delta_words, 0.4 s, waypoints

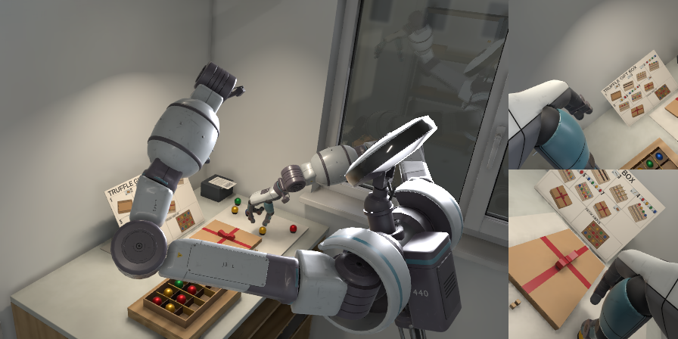R 96 1021 1716, 1 99 11, -95 -2 30, 15, tips 21 34 154, 23 83 155, 9 54 93. L -149 537 1264, 0 100 0, 77 0 -63, 119, tips 21 14 152, 30 -130 154, 6 -130 154. Base. Camera 1971, 3 42 91, 100 -7 0

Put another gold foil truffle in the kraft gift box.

R right 20 down 10 away 39 cw 1 open 1t500500500i500500500m500500500 L left 1 up 1 tipaway 0 B500500500
